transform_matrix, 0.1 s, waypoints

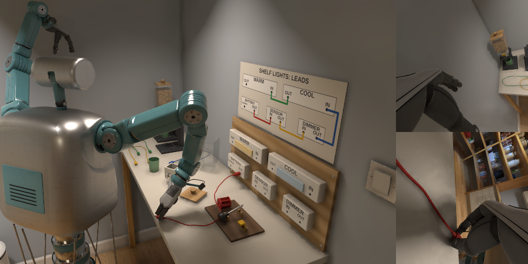R 105 -381 17, 2 43 -90, -100 6 1, 0, tips 15 36 124, 18 59 126, 6 44 69. L 480 343 585, 0 0 -100, -100 0 0, 96, tips 15 12 123, 21 -106 124, 4 -106 125. Base. Camera -745 -841 706, 88 32 -34, 34 -94 0
right matrix: -0.061 -0.998 0.019 0.105 -0.902 0.063 0.427 -0.381 -0.427 0.009 -0.904 0.017; gripper: 0.000; thumb: 0.015 0.036 0.124; index: 0.018 0.059 0.126; middle: 0.006 0.044 0.069
left matrix: 0.001 -1.000 -0.001 0.480 -1.000 -0.001 -0.004 0.343 0.004 0.001 -1.000 0.585; gripper: 0.096; thumb: 0.015 0.012 0.123; index: 0.021 -0.106 0.124; middle: 0.004 -0.106 0.125
base: 0.000 0.000 0.000

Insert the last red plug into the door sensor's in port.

right matrix: -0.063 -0.997 0.032 0.107 -0.904 0.071 0.421 -0.383 -0.422 -0.003 -0.906 0.021; gripper: 0.001; thumb: 0.017 0.054 0.118; index: 0.020 0.038 0.118; middle: 0.006 0.044 0.065
left matrix: 0.000 -1.000 0.000 0.480 -1.000 0.000 0.000 0.343 0.000 0.000 -1.000 0.585
